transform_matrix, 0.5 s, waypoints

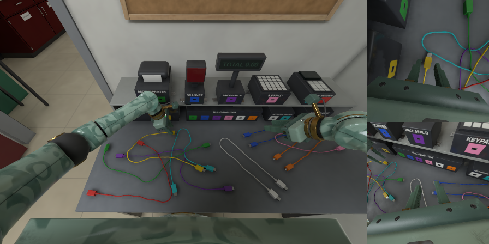R 428 -332 196, 58 36 -73, 53 -85 1, 35. L 517 65 41, 1 -35 -94, -100 -1 0, 33. Base. Head 0 53. Camera 120 0 628, 60 0 -80, 0 -100 0
right matrix: 0.615 0.531 0.582 0.428 0.391 -0.847 0.360 -0.332 0.684 0.007 -0.729 0.196; gripper: 0.035
left matrix: 0.008 -1.000 0.006 0.517 -0.938 -0.009 -0.348 0.065 0.348 -0.003 -0.938 0.041; gripper: 0.033
base: 0.000 0.000 0.000
head: 0.001 0.926

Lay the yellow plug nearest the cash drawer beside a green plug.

right matrix: 0.615 0.532 0.582 0.428 0.391 -0.847 0.360 -0.332 0.685 0.007 -0.729 0.196
left matrix: 0.007 -1.000 0.008 0.516 -0.937 -0.010 -0.349 0.064 0.349 -0.005 -0.937 0.018
base: 0.000 -0.001 0.000
head: -0.006 0.921
